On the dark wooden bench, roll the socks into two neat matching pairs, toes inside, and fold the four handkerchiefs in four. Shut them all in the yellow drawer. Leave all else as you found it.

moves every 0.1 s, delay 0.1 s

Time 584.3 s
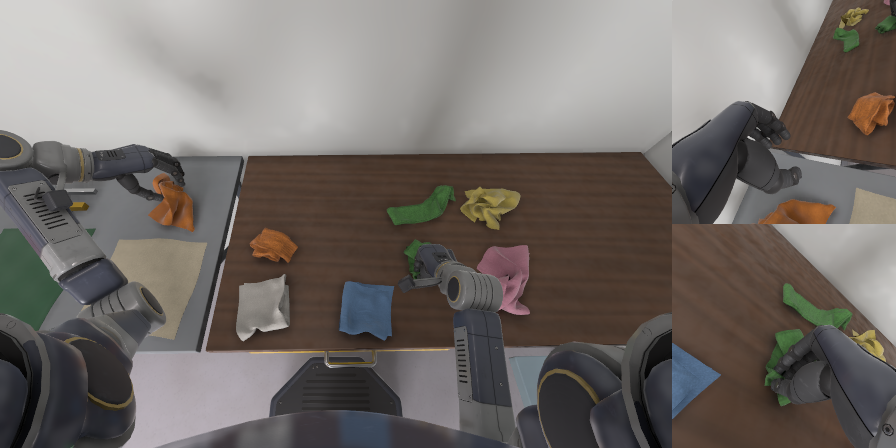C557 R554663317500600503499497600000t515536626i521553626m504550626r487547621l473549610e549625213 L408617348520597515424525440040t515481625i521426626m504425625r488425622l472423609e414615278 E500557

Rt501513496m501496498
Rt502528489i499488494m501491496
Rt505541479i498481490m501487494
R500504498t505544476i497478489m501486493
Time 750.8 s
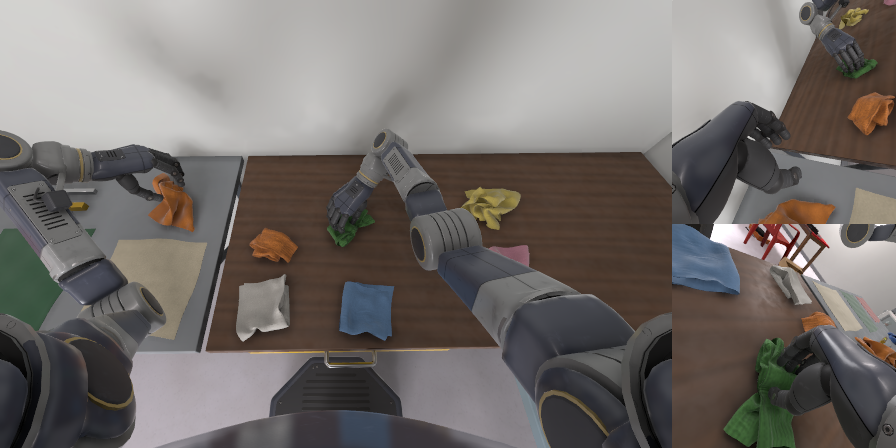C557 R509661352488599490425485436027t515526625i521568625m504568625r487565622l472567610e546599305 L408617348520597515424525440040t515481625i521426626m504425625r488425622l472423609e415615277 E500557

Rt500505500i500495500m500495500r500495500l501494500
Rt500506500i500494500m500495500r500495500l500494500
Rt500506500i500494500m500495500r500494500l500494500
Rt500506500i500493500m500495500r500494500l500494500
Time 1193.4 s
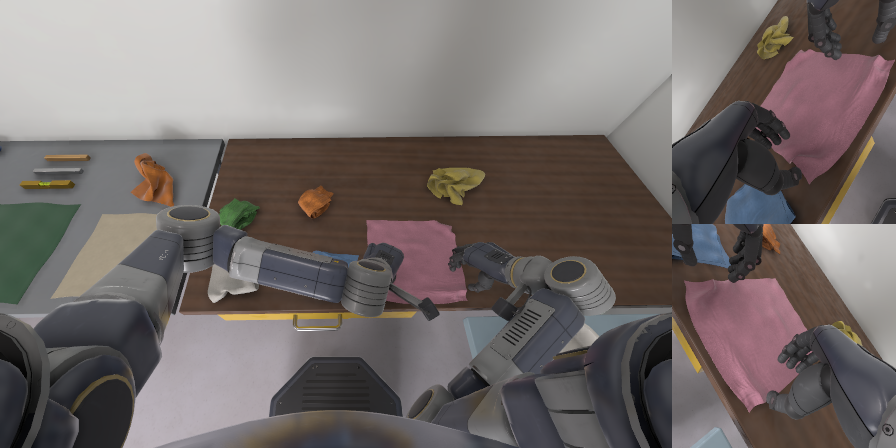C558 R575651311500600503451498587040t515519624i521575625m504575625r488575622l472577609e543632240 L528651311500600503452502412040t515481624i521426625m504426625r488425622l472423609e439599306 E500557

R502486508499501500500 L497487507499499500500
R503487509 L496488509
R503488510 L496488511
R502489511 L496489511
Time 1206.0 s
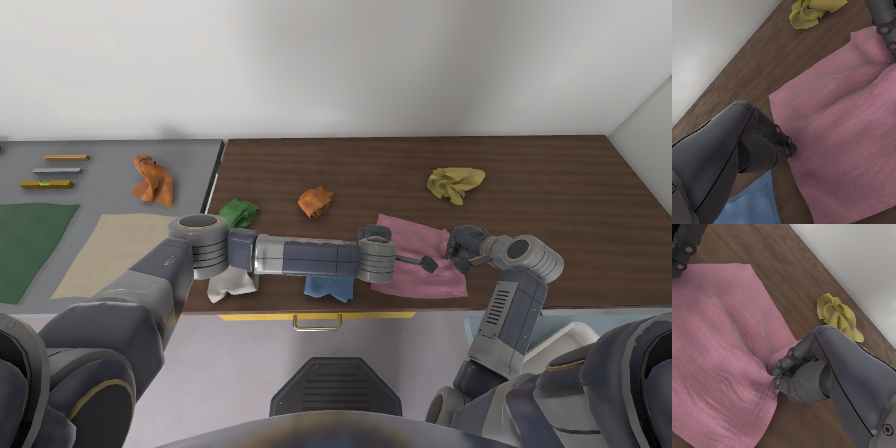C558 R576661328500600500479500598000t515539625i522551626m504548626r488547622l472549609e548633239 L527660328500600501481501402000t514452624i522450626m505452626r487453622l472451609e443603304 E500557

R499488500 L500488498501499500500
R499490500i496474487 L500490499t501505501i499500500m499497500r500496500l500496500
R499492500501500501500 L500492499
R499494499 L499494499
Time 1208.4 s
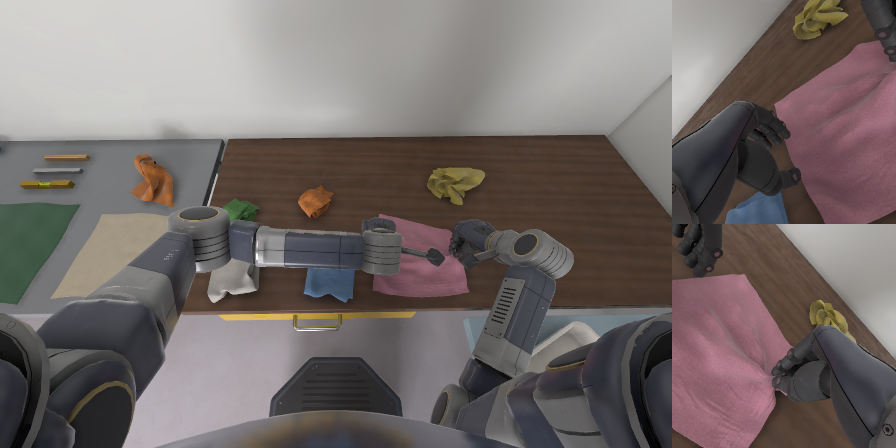C558 R576657329499600501479498598000t515540625i522551626m504548626r488547622l472549609e551633240 L529656330500600501479501402041t514482624i521425626m504426626r487426622l472423609e445600306 E500557

R501502500 L503501504i500501500
R501502500 L503501504500501500500
R500502499 L503501504500501500500
R500502499 L503500504499501500500
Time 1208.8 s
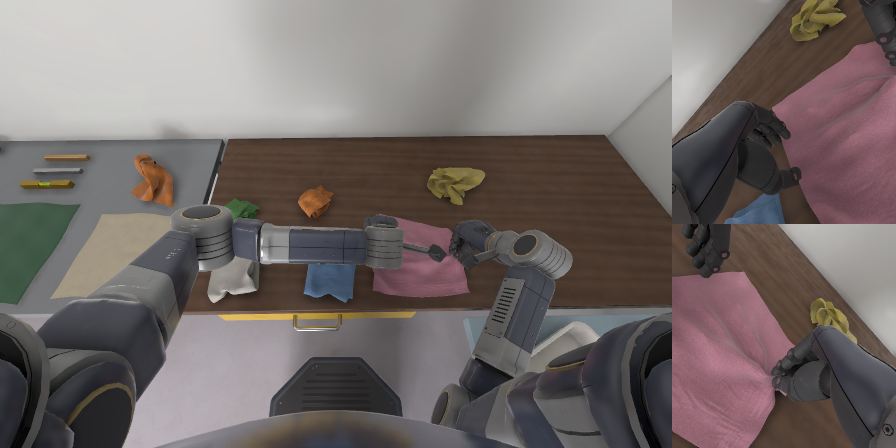C558 R577658329499600501479498598000t515540625i522551626m504548626r488547622l472549609e551633240 L531657332500600500478500402040t515481624i521426626m504426626r487426622l472423609e446600307 E500557

R500502499 L503500503
R500501500 L502501502500501500500
R500501500 L502501502
R500501499 L501500502500501500500
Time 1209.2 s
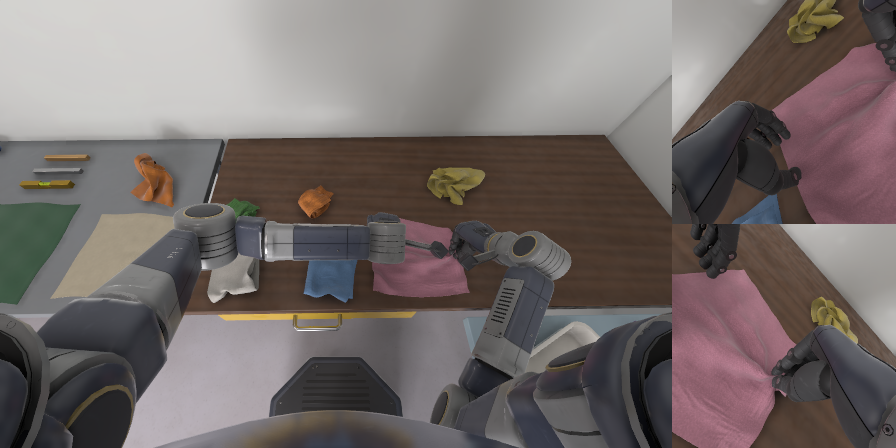C558 R577659330499600501479498598000t515540625i522551626m504548626r488547622l472549609e551633240 L532657334499600499477499403040t515481624i521426626m504426626r487426622l472423609e447599307 E500557

L501500501
R500500499 L500500501
hold
hold
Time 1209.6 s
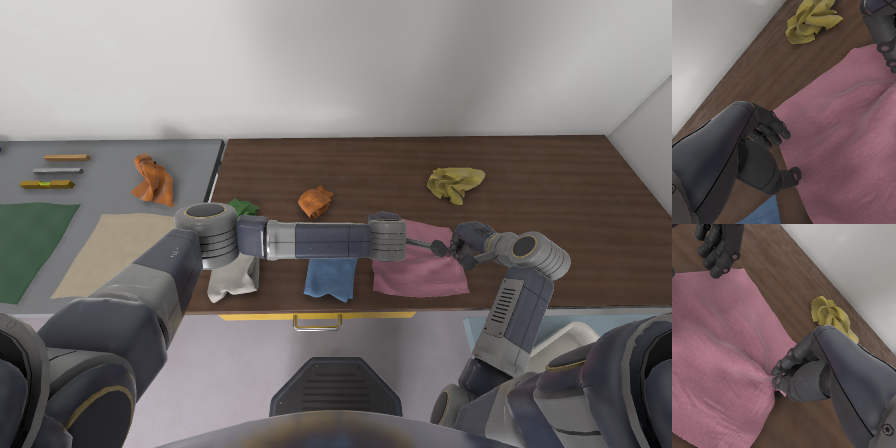C558 R577659329499600501479498598000t515540625i522551626m504548626r488547622l472549609e551633240 L532658335499600499476499403040t515481624i521426626m504426626r487426622l472423609e447599307 E500557

L500501499
L500502499
L499504499
L499506499
L499507499
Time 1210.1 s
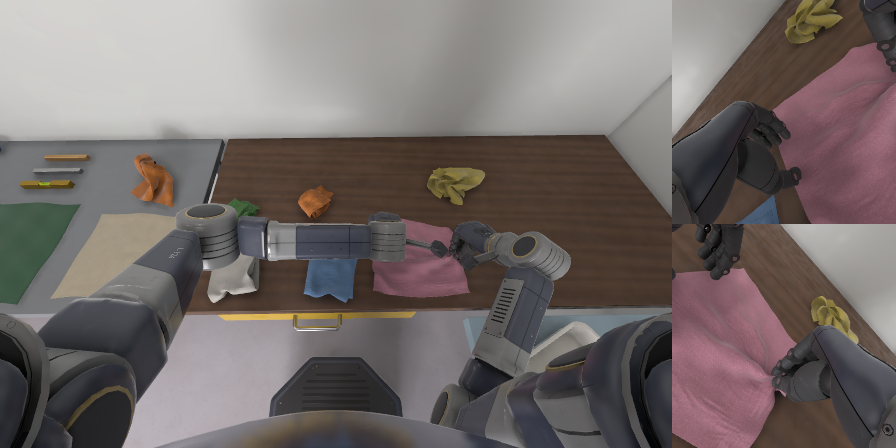C558 R577659329499600501479498598000t515540625i522551626m504548626r488547622l472549609e551633240 L533659335499600499476499403040t515481624i521426626m504426626r487426622l472423609e448600306 E500557

L500507499
L500507499500500499500
L500506499e500500500
L499505499
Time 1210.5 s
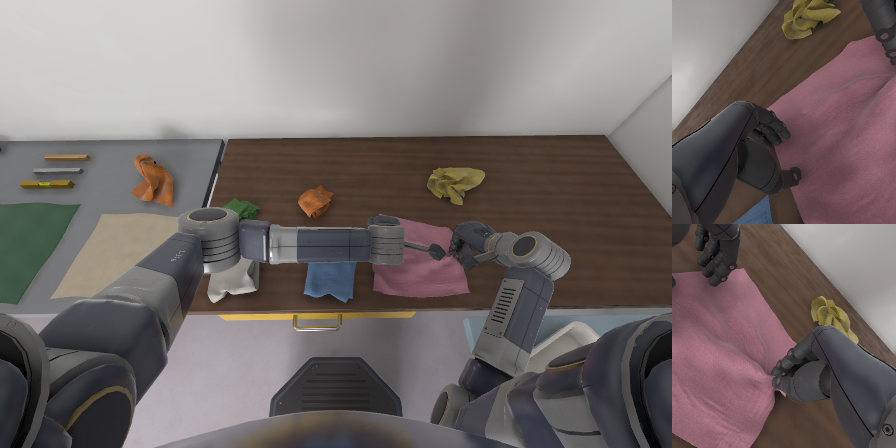C558 R577659329499600501479498598000t515540625i522551626m504548626r488547622l472549609e551633240 L533662335500600499476499403040t515481624i521426626m504426626r487426622l472423609e448601306 E500557

L499503499
hold
hold
hold
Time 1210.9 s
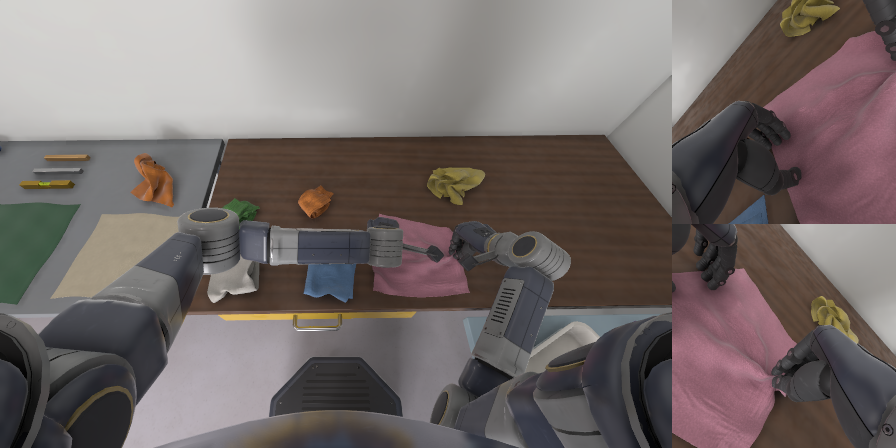C558 R577659329499600501479498598000t515540625i522551626m504548626r488547622l472549609e551633240 L533664335500600499476499403040t515481624i521426626m504426626r487426622l472423609e448601306 E500557

L499501499
L499502499
L499503499
L500504499
Lm500499500
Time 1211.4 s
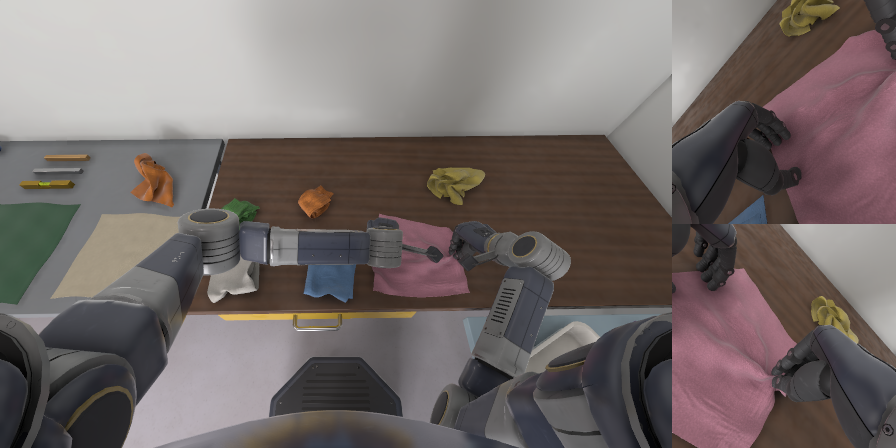C558 R577659329499600501479498598000t515540625i522551626m504548626r488547622l472549609e551633240 L533664335500600500476500403039t515481624i521427625m504427625r487426622l472423609e448601305 E500557

Li500498500
Lm500498500
hold
Li500498500m501498501
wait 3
Lm500498501
hold
hold
Lt501499500i500498501
hold
L499504499
Lm499498501
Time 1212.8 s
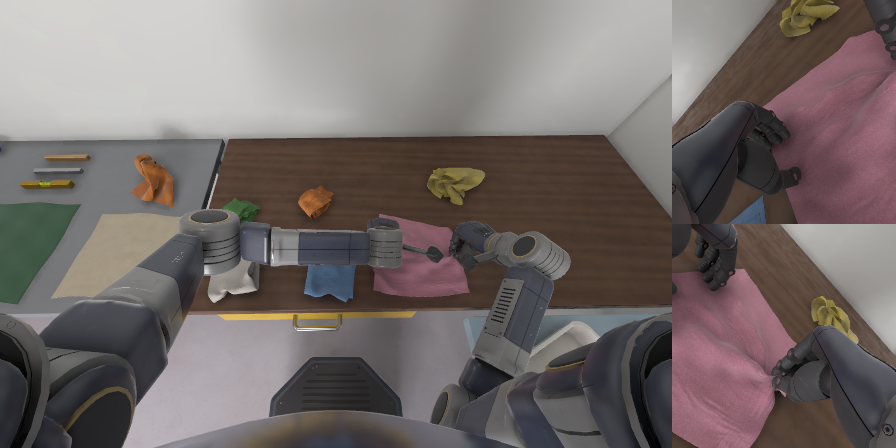C558 R577659330499600501479498598000t515540625i522551626m504548626r488547622l472549609e551633241 L533664335501600500476500403039t515481624i521426626m504426625r487426622l472423609e448601306 E500557

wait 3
Lt500495500i500505500m500504500r500505500l501506500
Lm500505500
Lt500495500i500506500m500505500r500505500l500505500
L498504497t500496500i500506500m500505500r500505500l500505500
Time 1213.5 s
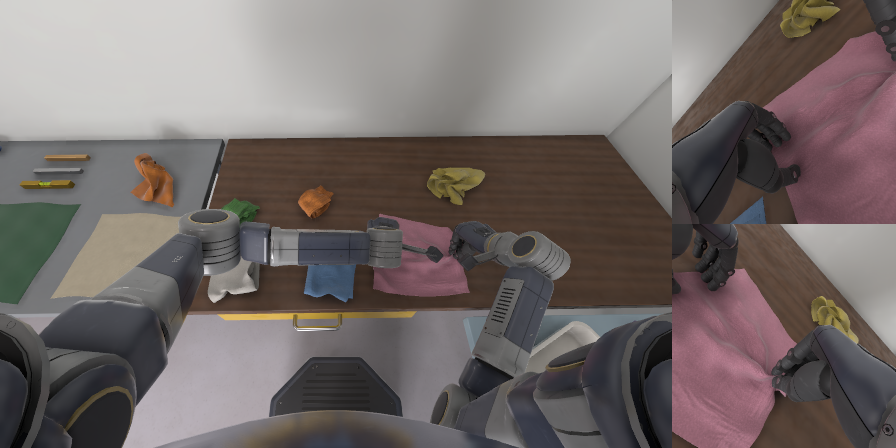C558 R577659330499600501479498598000t515540625i522551626m504548626r488547622l472549609e551633241 L533664336501600500476500403032t515477624i521430626m504430625r487430622l473429609e448601306 E500557

Lt500496500i500506500m500505500r500505500l500505500
Lt500496500i500506500m500505500r500505500l500505500
Lt500495500i500507500m500505500r500505500l500505500
Lt500495500i500507500m500505500r500505500l500505500
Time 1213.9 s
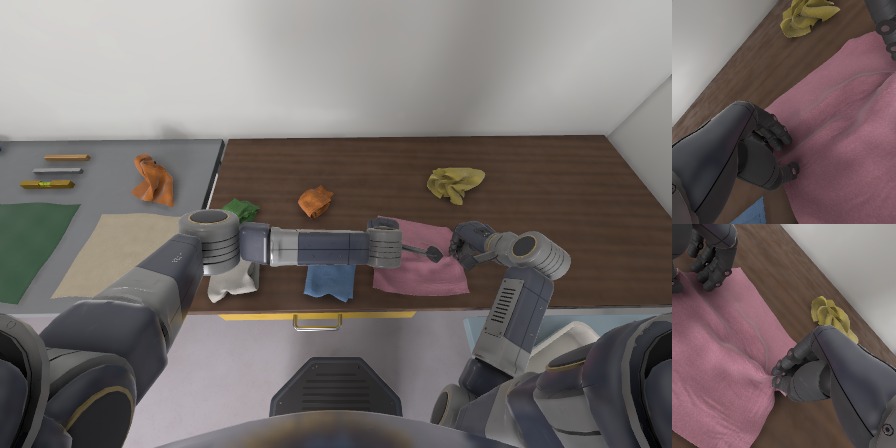C558 R577659330499600501479498598000t515540625i522551626m504548626r488547622l472549609e551633241 L533664335501600500476500403021t515472625i521436626m504436625r487437622l472435609e448602306 E500557

L499504498t500495500i500507500m500505500r500505500l500505500
Lt500495500i500507499m500505500r500505500l500505500
Lt500495500i500507499m500505500r500505500l500505500
Lt500495500i500506500m500505500r500505500l500505500
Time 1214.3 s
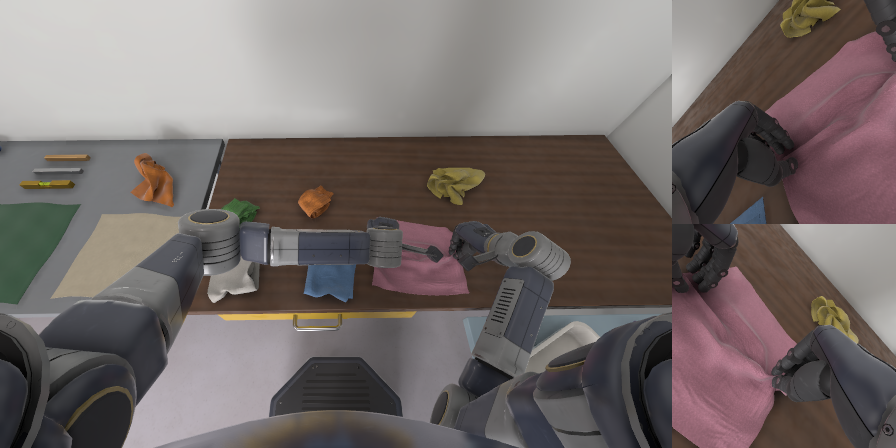C558 R577659330499600501479498598000t515540625i522551626m504548626r488547622l472549609e551633241 L533664335501600500476500403008t515467625i521444625m504443625r487443622l472441609e448601306 E500557

Lt500495500i500505500m500505500r500505500l500505500
Lt500494500i500506500m500505500r500505500l500505500
Li500506499m500506500r500506500l500505500
L498504499t500498499m500506500r500505500l501505500
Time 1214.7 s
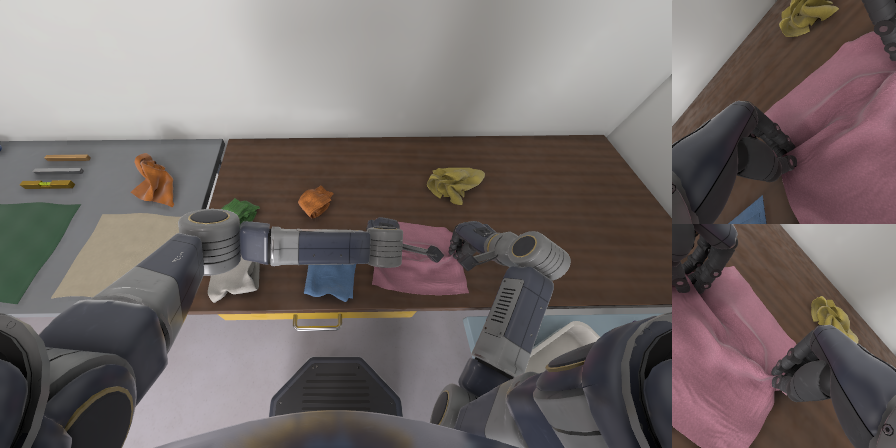C557 R577659330499600501479498598000t515540625i522551626m504548626r488547622l472549609e551633241 L533664335500600499476499403000t515464626i521450626m504448626r487450622l472448609e448601306 E500557

L498503499t500494498i500503499m500501499
Lt502479493i499510496m501504497
Lt504464484i498517492m501507495
Lt506456476i497523488m501511494
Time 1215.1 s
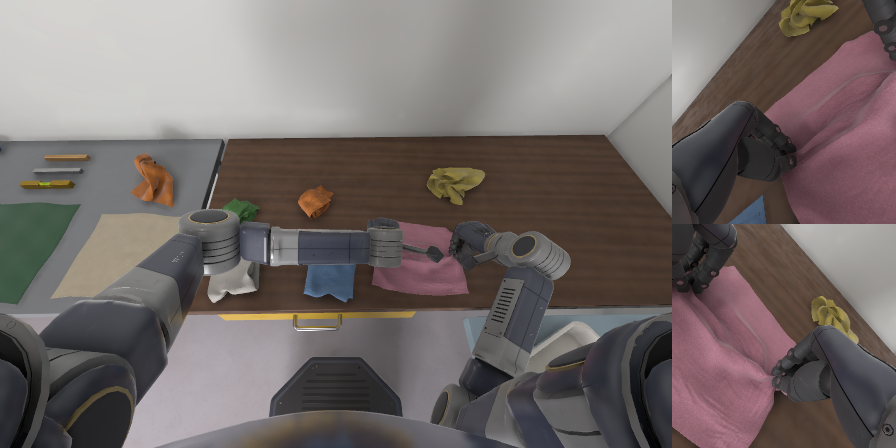C558 R577659330499600501479498598000t515540625i522551626m504548626r488547622l472549609e551633241 L533664335500600499476499403000t515463625i521450626m504450625r487453622l473451609e448601306 E500557

L499503500
L499503500
Lm503510495
L498503499
L498504499
hold
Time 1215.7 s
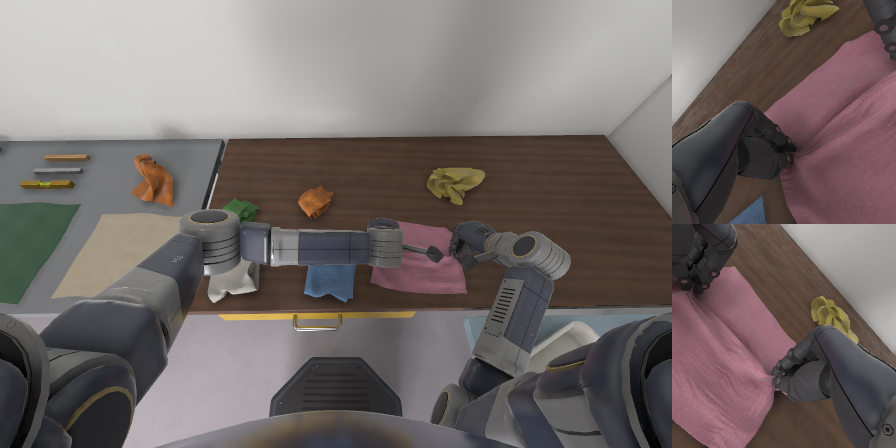C558 R577659330499600501479498598000t515540625i522551626m504548626r488547622l472549609e551633241 L533664335501600499476500403000t513460624i521450626m502450625r487453622l473451609e448602306 E500557

hold
L498503499
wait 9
L499504499
hold
Lm503511495
hold
hold
R500499500 L498502498
R500497501 L497499498500499501500
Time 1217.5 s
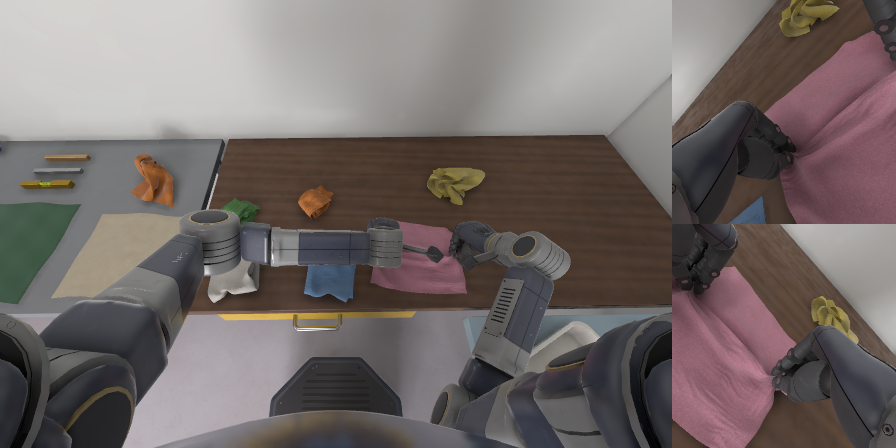C558 R578659330499600501479498598000t515540625i522552626m504548626r488547622l472549609e551633241 L533664335500600499476499403000t513459624i521450626m502450625r487453622l473451609e448602306 E500557

R500496502 L497496497
R500495502 L498493497500499500500i497524488
R500494502 L497490497501499500500t508460478m504512494
R500493502 L496488496501498500500
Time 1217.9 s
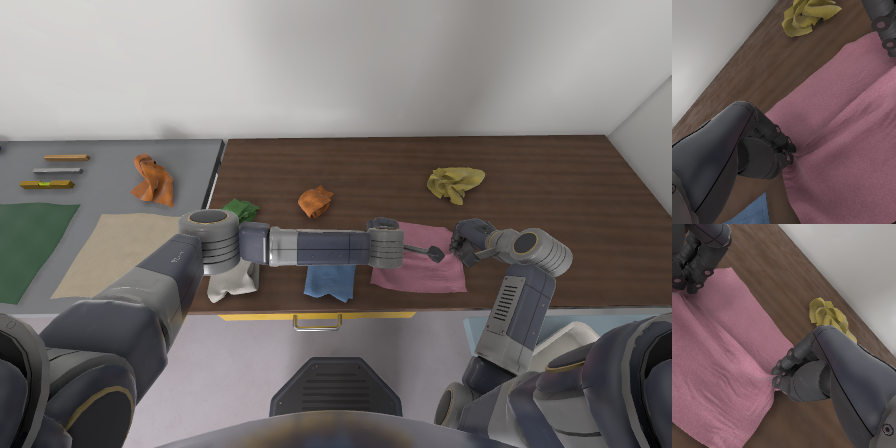C558 R578657331499600501479499598000t515540625i522552626m504548626r488547622l472549609e553633241 L532662334500600500478500402000t512459624i521450626m501450626r487453622l473451609e447601305 E500557

R500493502501500499500 L496488496501498500500t508460477i497524487
R500493503 L497489497t508460477
R500494503 L497490497501499500500
R501495502 L497491498501498501500
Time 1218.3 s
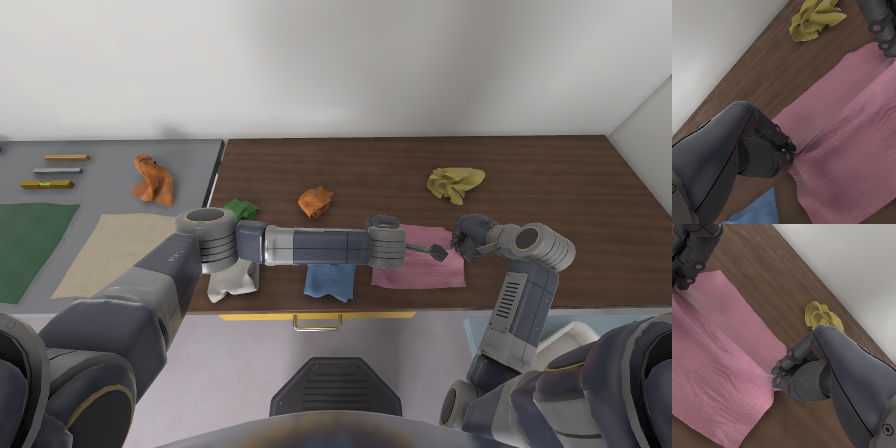C558 R578655332500600502479498598000t515540625i522552626m504548626r488547622l472549609e556633242 L531657333500600501480501402000t513458624i522449626m501449626r487453622l473451609e447601306 E500557

R501496501 L498492498e501495503
R501497500 L498494498e500495503
hold
hold
